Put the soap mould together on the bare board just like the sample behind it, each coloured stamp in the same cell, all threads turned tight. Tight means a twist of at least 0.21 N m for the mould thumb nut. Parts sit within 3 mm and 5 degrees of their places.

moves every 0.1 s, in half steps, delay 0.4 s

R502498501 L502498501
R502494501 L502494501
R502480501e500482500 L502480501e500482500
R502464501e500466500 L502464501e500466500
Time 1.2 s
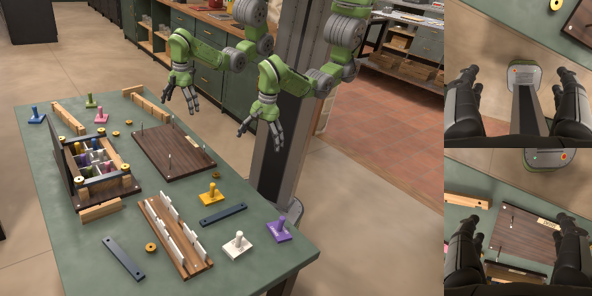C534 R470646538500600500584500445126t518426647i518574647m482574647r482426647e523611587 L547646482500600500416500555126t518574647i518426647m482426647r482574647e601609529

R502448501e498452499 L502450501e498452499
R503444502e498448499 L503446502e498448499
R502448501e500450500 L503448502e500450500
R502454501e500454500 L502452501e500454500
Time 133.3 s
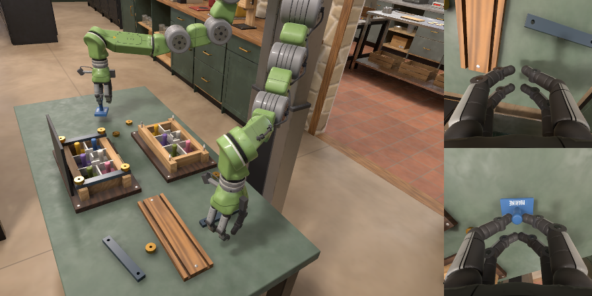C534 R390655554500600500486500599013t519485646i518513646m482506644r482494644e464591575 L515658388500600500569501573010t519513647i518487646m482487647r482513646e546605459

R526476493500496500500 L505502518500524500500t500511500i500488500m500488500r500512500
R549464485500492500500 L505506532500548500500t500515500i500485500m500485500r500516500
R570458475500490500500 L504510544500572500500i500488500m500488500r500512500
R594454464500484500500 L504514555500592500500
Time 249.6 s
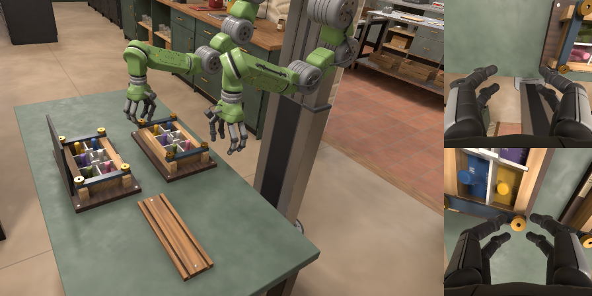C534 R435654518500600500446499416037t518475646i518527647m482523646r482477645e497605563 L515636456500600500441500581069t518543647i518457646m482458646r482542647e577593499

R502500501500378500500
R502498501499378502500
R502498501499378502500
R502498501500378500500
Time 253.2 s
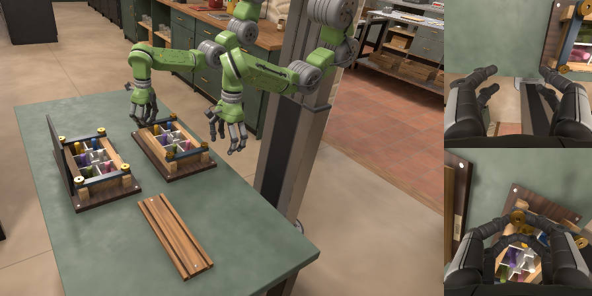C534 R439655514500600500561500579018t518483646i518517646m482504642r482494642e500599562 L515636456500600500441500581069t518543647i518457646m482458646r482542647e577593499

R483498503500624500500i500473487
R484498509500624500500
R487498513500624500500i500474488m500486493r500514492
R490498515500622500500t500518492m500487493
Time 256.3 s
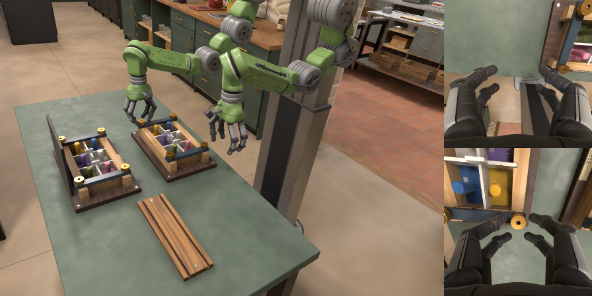C534 R434654518500600500430500429037t518474647i518527647m482520646r482479646e497606563 L515636456500600500441500581069t518543647i518457646m482458646r482542647e577593499

R502498501500378500500
R502498501500378500500
R502500501500376500500
R502498501500378500500
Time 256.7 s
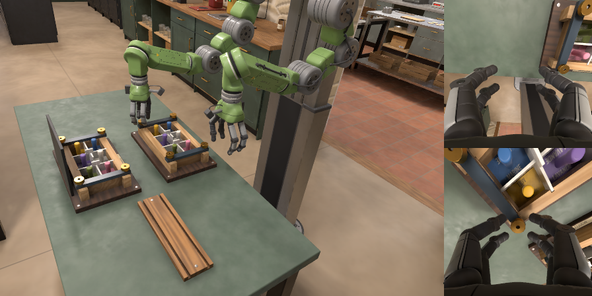C534 R436654517500600500508500400037t518474647i518527647m482525646r482475646e497604562 L515636456500600500441500581069t518543647i518457646m482458646r482542647e577593499

R501498503500378500500
R502498501499378502500
R502498501499376502500
R502498501500376500500
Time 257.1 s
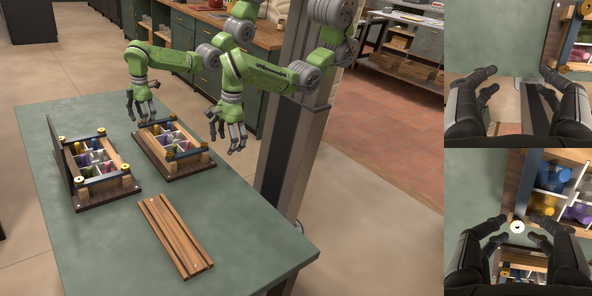C534 R436654517500600500581500442037t518474647i518527647m482525646r482475646e497603562 L515636456500600500441500581069t518543647i518457646m482458646r482542647e577593499

R503500502500378500500
R502498501500378500500
R507498500499378502500
R512498501499376502500
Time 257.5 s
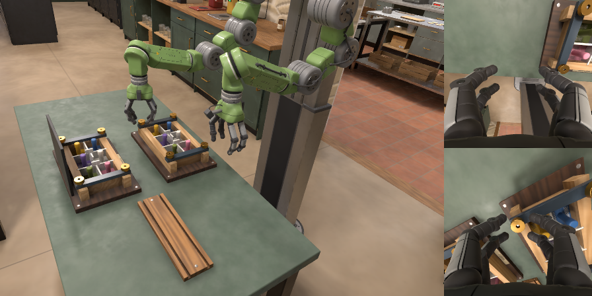C534 R436654517500600500597500524037t518474647i518527647m482525646r482475646e498601563 L515636456500600500441500581069t518543647i518457646m482458646r482542647e577593499

R517500504499376502500
R520500509500378500500
R517500514500378500500
R508504517500380500500
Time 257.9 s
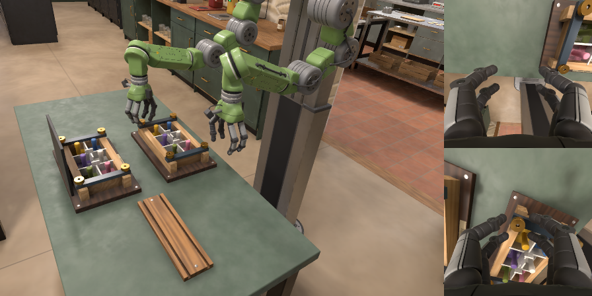C534 R436654517500600499545500589037t518474647i518527647m482525646r482475646e498598563 L515636456500600500441500581069t518543647i518457646m482458646r482542647e577593499

R499506516500400500500
R497508512500424500500t500503500i500497500m500498501r500502501
R497504505500456500500t500509500i500491500m500492501r500508501
Rt500507500i500493500m500494500r500506500
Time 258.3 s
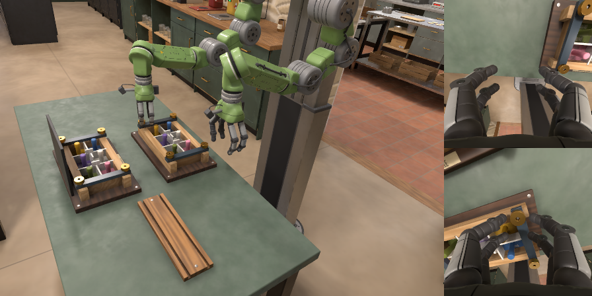C534 R439654519500600499461501592037t518474647i518527647m482525646r482475646e501597565 L515636456500600500441500581069t518543647i518457646m482458646r482542647e577593499

R502498501t500508497i500488496m500489496r500512496
Rt500502500i500498500m500497500r500503500
Rt500503499i500495499m500496499r500504499
R502498501499504502500t500513496i500481494m500485495r500515495
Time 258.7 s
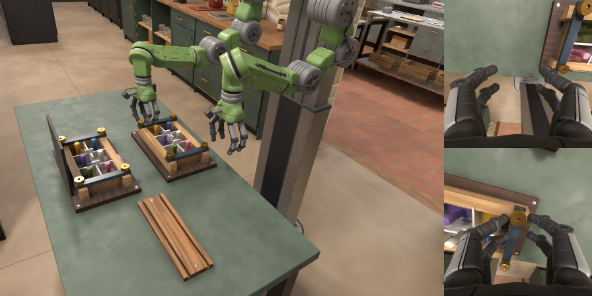C534 R439655520500600500424501565027t518479647i518522647m482522647r482478647e501596566 L515636456500600500441500581069t518543647i518457646m482458646r482542647e577593499

R506498499499526502500t500523490i500467484m500471485r500529485
R508498496500554500500t500526487i500464480m500469482r500531482
R510498490500586500500t500525488i500465481m500479488r500521488
R510498485500610500500t500523490i500468484m500482491r500518491
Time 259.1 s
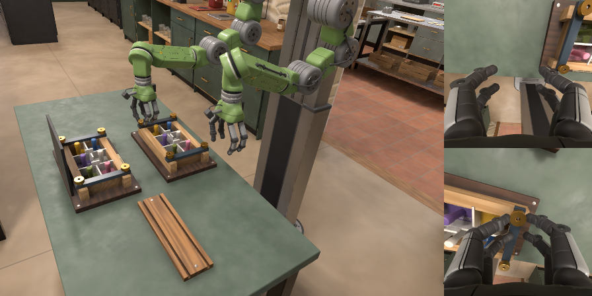C534 R439655520500600500424500565022t518482646i518519647m482516646r482484646e501596566 L515636456500600500441500581069t518543647i518457646m482458646r482542647e577593499

R507498483500620500500t500521491i500470486m500484492r500516492
R502498482500622500500t500519492i500472487m500486493r500514493
R498498484500624500500t500518492i500474488m500487494r500513494
R496498485500624500500t500517493i500475489m500489495r500511495
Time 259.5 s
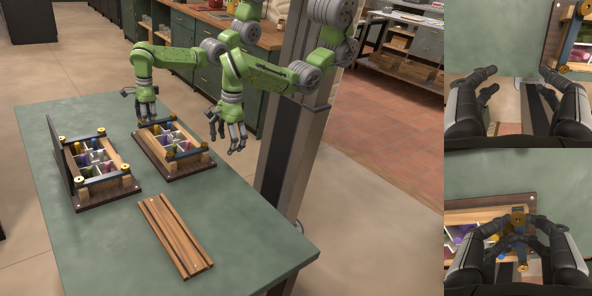C534 R440656519500600500459500591018t518483646i518518646m482505641r482495642e502597565 L515636456500600500441500581069t518543647i518457646m482458646r482542647e577593499

R492498487500624500500i500477490m500490495r500510495
R488498489500624500500t500516493m500490495
R486498493500622500500t500516494i500478491m500491496r500509496
R485498497500624500500t500515494i500479491
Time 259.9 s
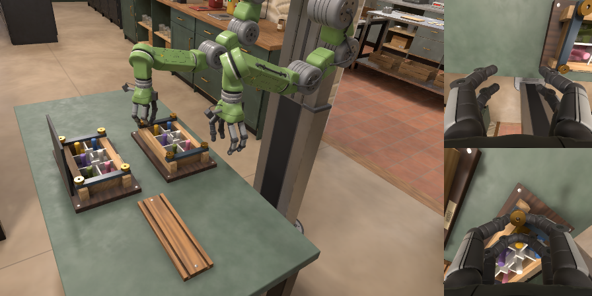C534 R440656515500600500543500590018t518483646i518518646m482505642r482495642e501600563 L515636456500600500441500581069t518543647i518457646m482458646r482542647e577593499

R484498502500622500500m500492496r500508496
R485498504500624500500i500480492
R486498507500624500500t500515494m500493496r500507496
R488498511499624502500
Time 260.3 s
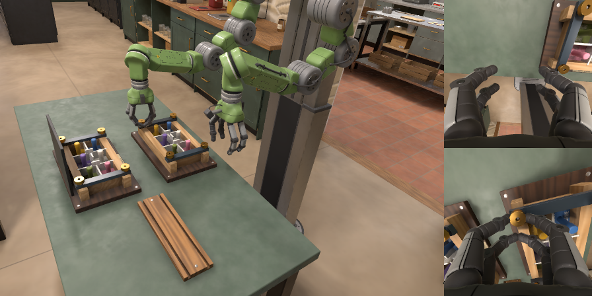C534 R437656513500600500597500526019t518483647i518518646m482506643r482494643e498600560 L515636456500600500441500581069t518543647i518457646m482458646r482542647e577593499

R490498515499622502500
R493498517500622500500
R497498519498624499500
R499498519498624499500
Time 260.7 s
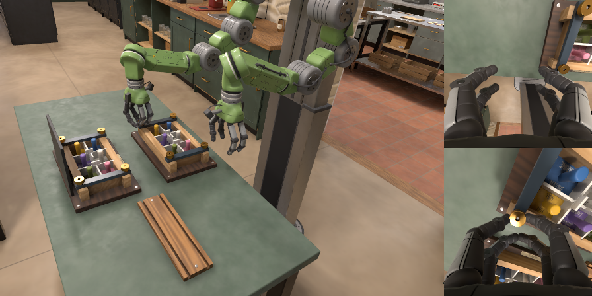C534 R433656513500600500582500443019t518483647i518518646m482506642r482494643e495601559 L515636456500600500441500581069t518543647i518457646m482458646r482542647e577593499

R504498519500622500500
R508498520500622500500
R512498518500624500500
R514498515500620500500
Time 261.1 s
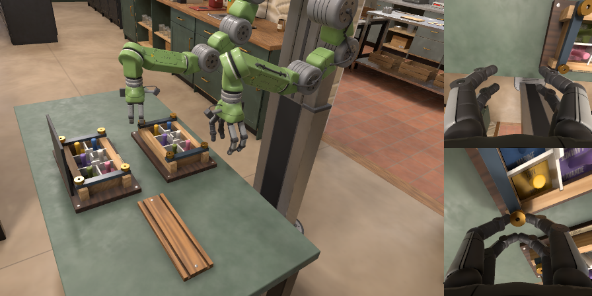C534 R431656517500600499510499400019t518483647i518518647m482506642r482494642e494603561 L515636456500600500441500581069t518543647i518457646m482458646r482542647e577593499

R515498510500600500500
R513498506500576500500
R508498503500544500500
hold
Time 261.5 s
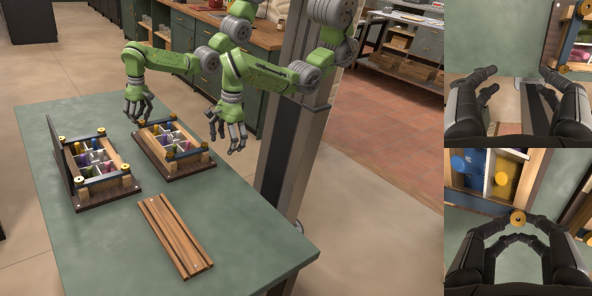C534 R432656520500600500430499428019t518483647i518518647m482506642r482494642e496606563 L515636456500600500441500581069t518543647i518457646m482458646r482542647e577593499

R502498501
hold
Rt500510496i499485494m500495498r500505498
Rt500504499i500495499m500498500r500502500
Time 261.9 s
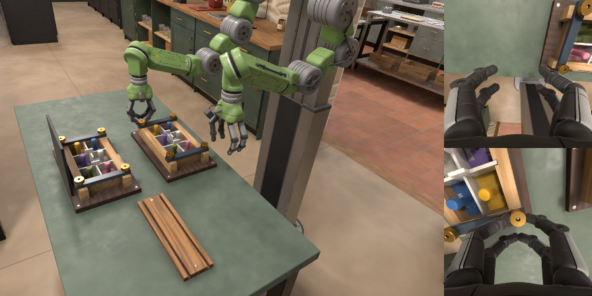C534 R434656521499600500406499467019t518483647i518518647m482506642r482494642e497608564 L515636456500600500441500581069t518543647i518457646m482458646r482542647e577593499

Rt500499500i500501500m500501500r500499500
Rt500499500i500501500m500501500r500499500
Rt500498500i500502500m500502500r500498500
Rt500498500i500502500m500502500r500498500
R502498501500496500500t500495500i500505500m500508501r500492501
R502496494500476500500t500493499i500506499m500514502r500486502
R502492489500452500500t500495500m500514503r500486503
R504490483500420500500i500502500m500511503r500489503
R507490483500398500500i500501500
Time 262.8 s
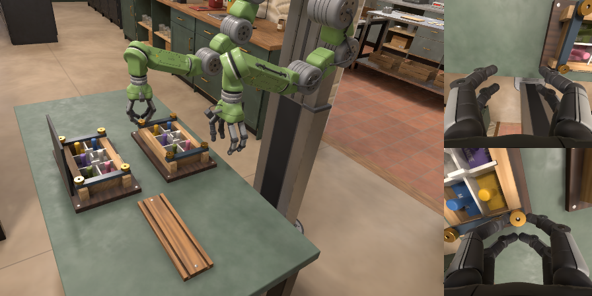C534 R434656521499600500406499466025t518480647i518521647m482508643r482492643e497607564 L515636456500600500441500581069t518543647i518457646m482458646r482542647e577593499

R509494487500386500500m500504501r500496501
R510496492500384500500
R508498498500382500500
R504498501500384500500
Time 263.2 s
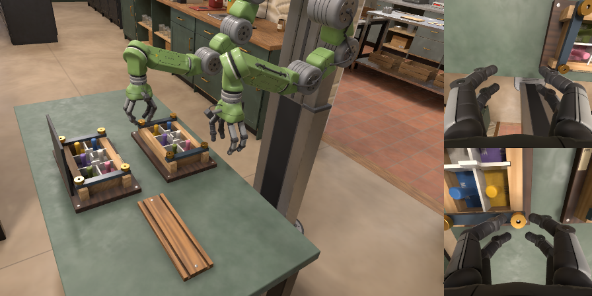C534 R434655519500600500421500438036t518474647i518526646m482522646r482478646e497606563 L515636456500600500441500581069t518543647i518457646m482458646r482542647e577593499

R503500502500384500500
R500498500500384500500
R502498501500384500500
R502498501500384500500
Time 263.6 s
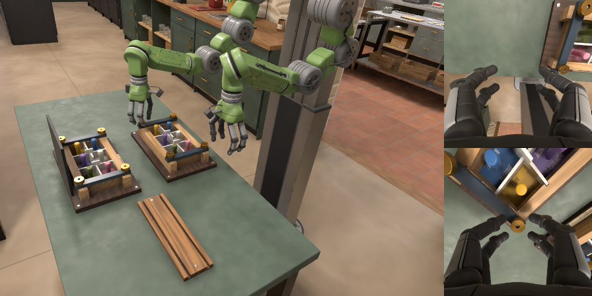C534 R436654517500600500491500400036t518474647i518526647m482526647r482474647e497605562 L515636456500600500441500581069t518543647i518457646m482458646r482542647e577593499

R502498501500382500500
R501498503499382502500
R503500502499384502500
R502498501500384500500
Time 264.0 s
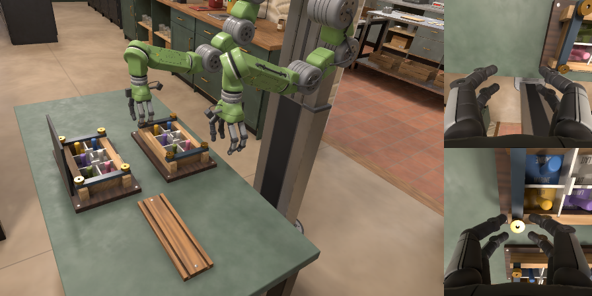C534 R436654517500600500566500425036t518474647i518526647m482526647r482474647e497603562 L515636456500600500441500581069t518543647i518457646m482458646r482542647e577593499

R502498501502384501500
R502498501499382502500
R503500502500384500500
R502498501500384500500
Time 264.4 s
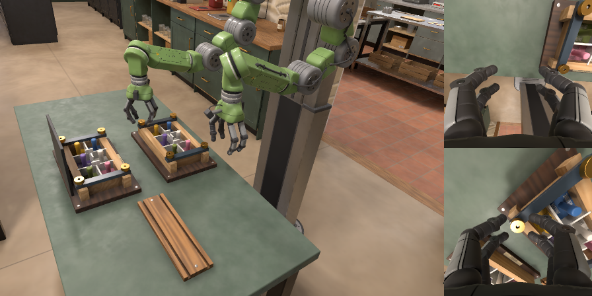C534 R436654517500600499600500498036t518474647i518526647m482526647r482474647e498602563 L515636456500600500441500581069t518543647i518457646m482458646r482542647e577593499

R509498501500384500500
R513498502499384502500
R517498507499382502500
R518500512500382500500
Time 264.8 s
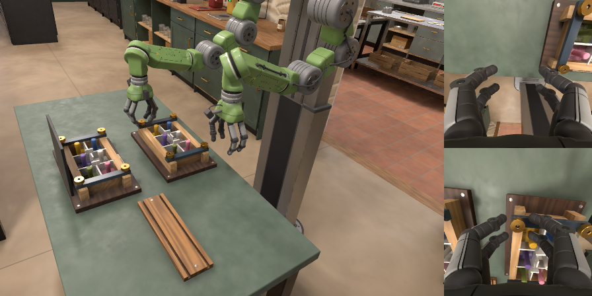C534 R436654517500600500569500572036t518474647i518526647m482526647r482474647e498599563 L515636456500600500441500581069t518543647i518457646m482458646r482542647e577593499

R513502516500384500500
R505504518500388500500
R497506515500404500500
R493508510500428500500t500504500i500497500m500497500r500503500
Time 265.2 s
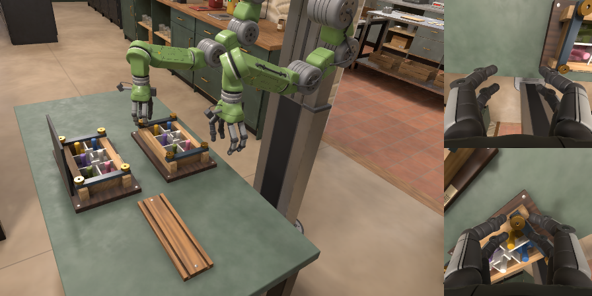C534 R438654517500600500494500600036t518474647i518526647m482526647r482474647e500598564 L515636456500600500441500581069t518543647i518457646m482458646r482542647e577593499

R497506505500460500500t500509500i500492500m500491500r500509500
Rt500511500i500488500m500488500r500512500
Rt500507497i500490497m500490497r500511497
Rt500501500i500499500m500498500r500502500
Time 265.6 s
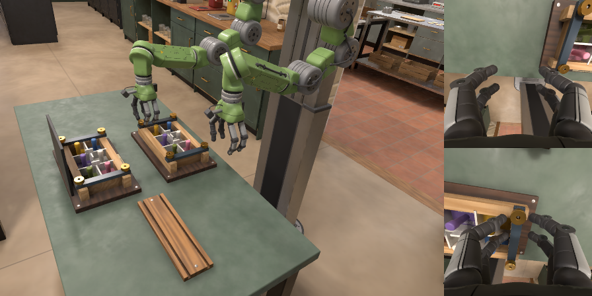C534 R439655520500600500426500568036t518474647i518526647m482526647r482474647e501596566 L515636456500600500441500581069t518543647i518457646m482458646r482542647e577593499

Rt500504499i500496499m500498499r500503499
R502498501500504500500t500512497i500484495m500488496r500512496
R506498499500524500500t500520491i500472487m500475488r500525488
R508498496500552500500t500523489i500467483m500472485r500528485
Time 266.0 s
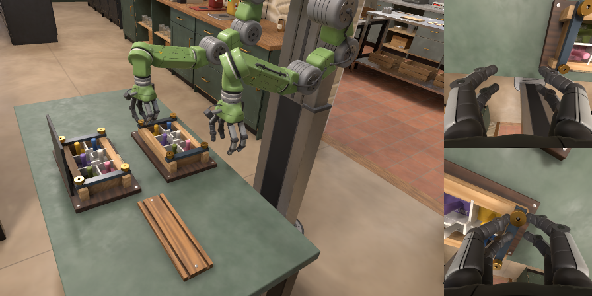C534 R438656521500600500415500553021t518482647i518519647m482516646r482484647e501596566 L515636456500600500441500581069t518543647i518457646m482458646r482542647e577593499

R510498492500582500500t500520490i500472486m500483491r500516491
R511498488500604500500t501517493i500475489m500487494r500513494
R507498486500616500500t501516493i500478490m500490495r500510495
R506498485500620500500t501514494i500479492m500491496r500509496
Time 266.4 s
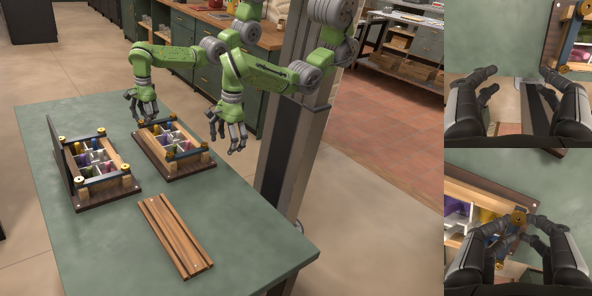C534 R438656521500600500419500559019t518483647i518518647m482506643r482494643e501596566 L515636456500600500441500581069t518543647i518457646m482458646r482542647e577593499

R501498484500618500500i500480492m500492496r500508496
R498498484500618500500t500513495i500481493m500493497r500507497
R495498487500618500500i500482493
R492498487500620500500
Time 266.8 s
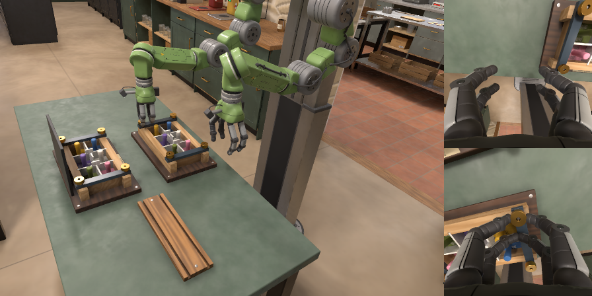C534 R440656518500600500473500596018t518484646i518518646m482506642r482495643e502599565 L515636456500600500441500581069t518543647i518457646m482458646r482542647e577593499

R490498490500618500500m500493497r500506497
R487498494500620500500
R485498497500620500500t500512496i500484494m500494498
R486498500500620500500t500512495
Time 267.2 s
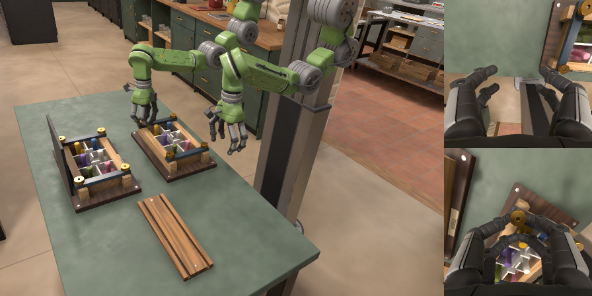C534 R439656514500600500553500585019t519483647i518518646m482506643r482494643e500600562 L515636456500600500441500581069t518543647i518457646m482458646r482542647e577593499

R485498504500618500500r500505497
R486498507500618500500m500495498r500505498
R488498511500620500500
R490498515500618500500
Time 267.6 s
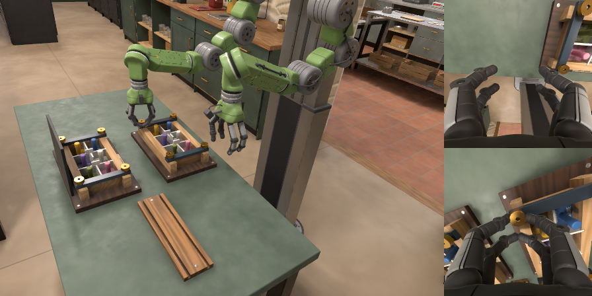C534 R436656512500600500599500517019t518483647i518518646m482506643r482494643e497601560 L515636456500600500441500581069t518543647i518457646m482458646r482542647e577593499

R493498517500618500500
R495498518500620500500
R499498519500620500500
R504498519500620500500
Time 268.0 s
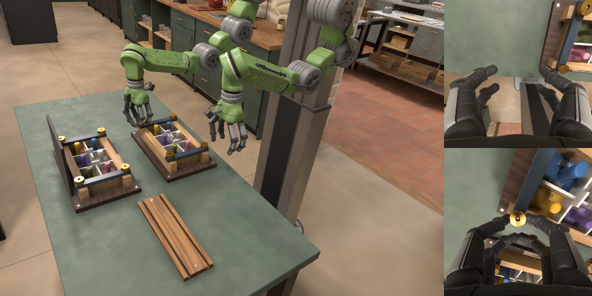C534 R433656513500600500579500438019t518483647i518518646m482506643r482494643e495602560 L515636456500600500441500581069t518543647i518457646m482458646r482542647e577593499

R506498519498618499500
R510498517498614499500
R510498514500598500500
R510498510500576500500
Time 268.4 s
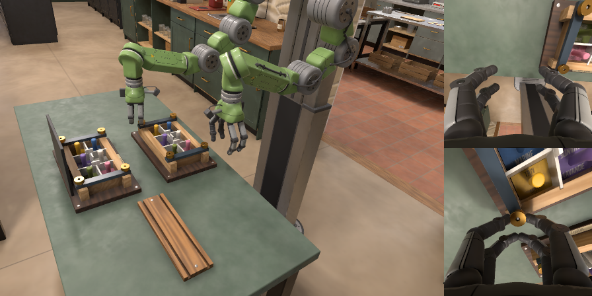C534 R431656517500600500507500400019t518483647i518518646m482506643r482494643e494603561 L515636456500600500441500581069t518543647i518457646m482458646r482542647e577593499

R508498506500556500500
R507498504500544500500
R505498503500536500500
R505498503500530500500
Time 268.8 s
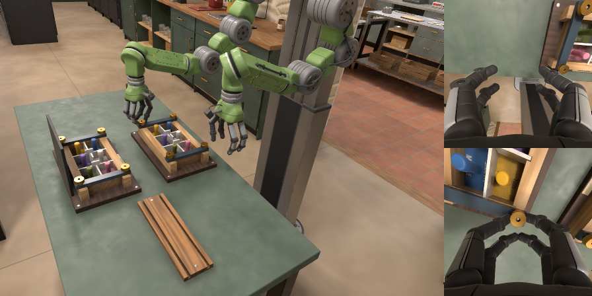C534 R432656520500600499435499424019t517483647i518518647m482506643r482494643e496606563 L515636456500600500441500581069t518543647i518457646m482458646r482542647e577593499

R505498503500522500500
R503498502500516500500i500482493m500494497r500507497
hold
hold
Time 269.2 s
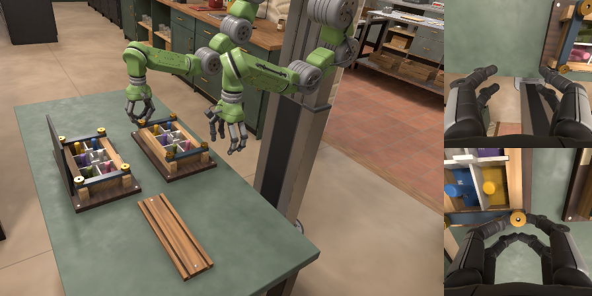C534 R433656521500600500414499449020t517483647i518519647m482506643r482494643e497607564 L515636456500600500441500581069t518543647i518457646m482458646r482542647e577593499

hold
Rt501507498i500490497m500497499r500504499
Rt500499500i500499500m500500501r500501500
Ri500501500m500501500r500499500
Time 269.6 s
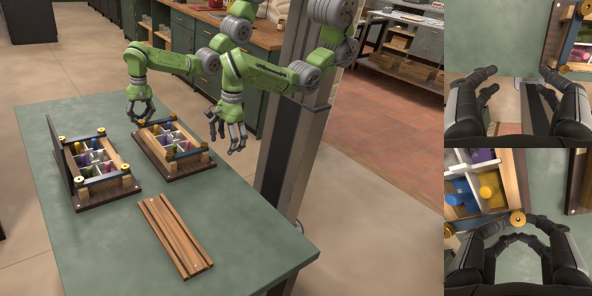C534 R434656521500600500409500459020t517482647i518519647m482506643r482494643e497607564 L515636456500600500441500581069t518543647i518457646m482458646r482542647e577593499

Rt500499500i500502500m500502500r500498500
Rt500499499m500502499r500498499
Rt500498500i500502500m500503500r500497500
Rt501493499i500507499m500512501r500488501
Ri500506500m500513503r500486503
Rt502497500i500503500m500512503r500488503
Rt501501500i500499500m500508502r500492502
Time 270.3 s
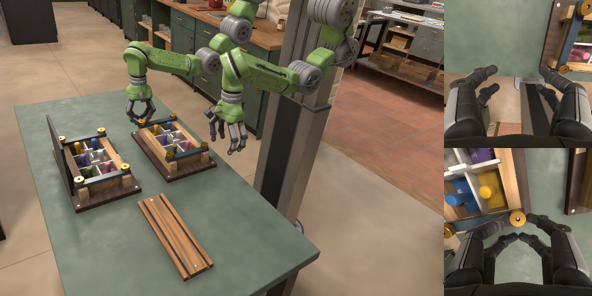C534 R434656521500600500409500460025t516480647i518521647m482508644r482492644e497607564 L515636456500600500441500581069t518543647i518457646m482458646r482542647e577593499

hold
hold
R498494499500476500500t500499500i500501500m500503500r500497500
R495490497500448500500i500501500
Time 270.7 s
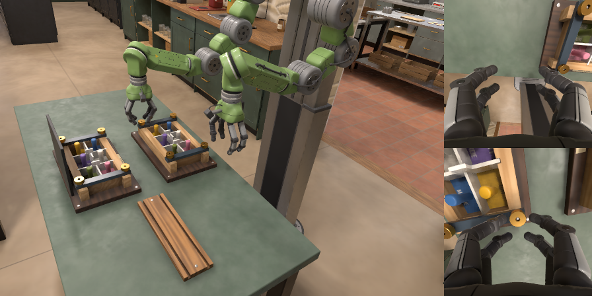C534 R434656521500600500408500460037t518474646i518527647m482520646r482480646e497607564 L515636456500600500441500581069t518543647i518457646m482458646r482542647e577593499

R493488493500416500500
R491492489500394500500
R490496486500384500500
R494502484500384500500
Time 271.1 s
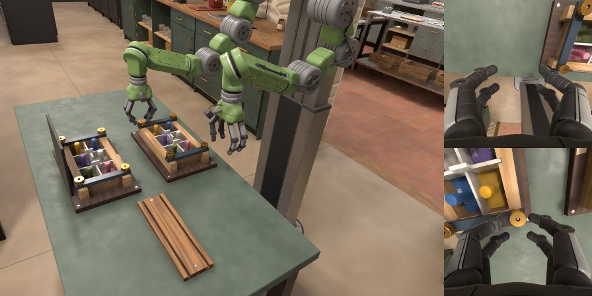C534 R434656521500600500411500455034t518475646i518525647m482524647r482476646e497607564 L515636456500600500441500581069t518543647i518457646m482458646r482542647e577593499

R499506487500402500500
R501508491499426502500t500502500i500497500m500497500r500503500
R502504497499458502500t500508500i500491500m500492500r500508500
Rt500509500m500491500r500509500
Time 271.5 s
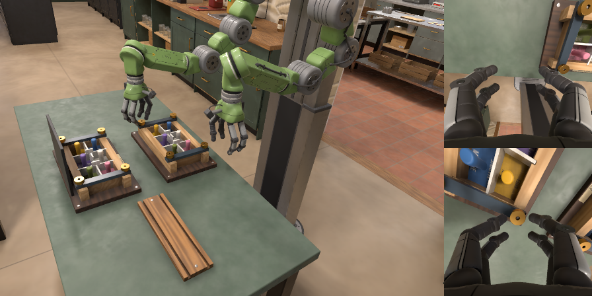C534 R431654519500600500459500409036t518474646i518526647m482526647r482474646e494604562 L515636456500600500441500581069t518543647i518457646m482458646r482542647e577593499

Rt500507498i500489497m500490497r500510497
Rt501500500i500498500m500499500r500501500
Rt500499500m500496501r500504501
R502498501500504500500t500511497i500485495m500488496r500512496
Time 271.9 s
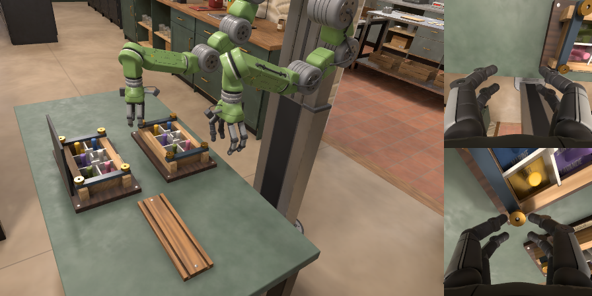C534 R431656516500600500513500401031t518477646i518524647m482524647r482476647e494603561 L515636456500600500441500581069t518543647i518457646m482458646r482542647e577593499

R502498504500522500500t500521491i500471486m500473487r500527487
R502498508500540500500t500527487i500463479m500467480r500533480
R503498509500552500500t500525488i500466482m500479488r500521488
R503498509500554500500t501524489i500467483m500481490r500519490
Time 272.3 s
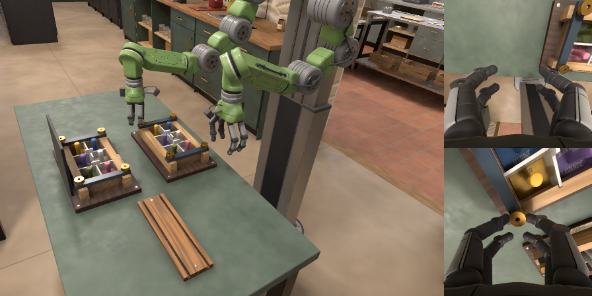C534 R431656516500600500513500401023t519480646i518519647m482517646r482483646e494603561 L515636456500600500441500581069t518543647i518457646m482458646r482542647e577593499

R503498509500548500500t501523490i500468484m500483491r500517491
R502498508500542500500t502522490i500469485m500484491r500516491
R503498507500536500500t502521491i500470486m500485492r500515492
R503498507500530500500t502520492i500471487m500486493r500514493
